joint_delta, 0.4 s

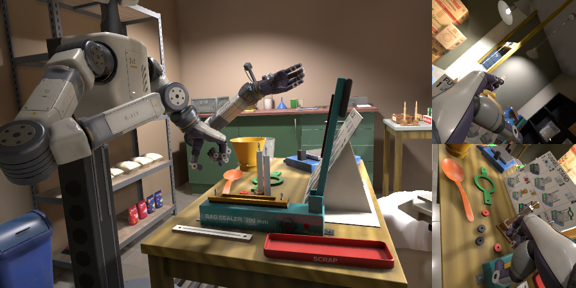R joints 7 54 -19 135 51 -71 10, 405 -204 124, 0 0 -100, 79 61 0, 31, tips 16 14 109, 16 78 109, 6 43 75, -10 41 66, -22 39 60. L joints 27 19 -16 105 79 -29 44, 607 51 380, 11 -99 12, -96 -14 -22, 96, tips 15 12 123, 21 -106 124, 4 -106 125, -13 -107 122, -28 -104 102. Torso joints 693. Base. Camera 572 -985 317, -19 97 -16, 98 18 -6

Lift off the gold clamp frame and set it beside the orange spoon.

R537576521352766561174497t501503498i500499498m500500499r499500500l501500501 L500500500499501500499500 B500500500
